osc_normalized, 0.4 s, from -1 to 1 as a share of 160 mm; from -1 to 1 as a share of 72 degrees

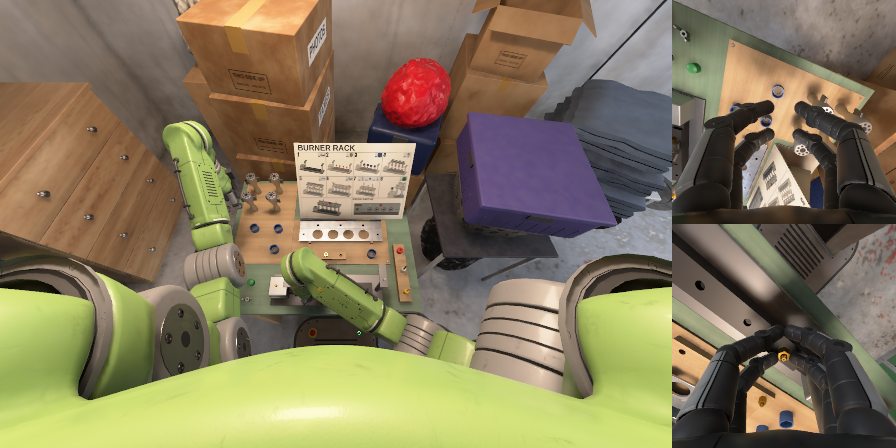R 250 81 54, 0 0 -100, -69 72 0, 0, tips 18 -7 145, 18 8 146, -18 13 146, -18 -15 146. L 510 341 189, 0 0 -100, 94 34 0, 22, tips 18 19 146, 18 -19 146, -18 -19 146, -18 19 146. Base. Head 0 62. Camera 97 2 809, 47 0 -88, 0 -100 0

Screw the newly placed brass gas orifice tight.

[0.081, -0.028, 0.007, 0.001, 0.004, 0.642, 0.74, 0.000, -0.057, 0.007, 0.000, 0.051, 0.007, 0.000, 0.040, 0.001, 0.000, -0.041, 0.001, 0.000, 0.000, 0.000, 0.000, 0.000, 0.000, 0.66, 0.000, 0.000, 0.000, 0.000, 0.000, 0.000, 0.000, 0.000, 0.000, 0.000, 0.000, 0.000, 0.000, 0.000, 0.000, 0.000, 0.000]
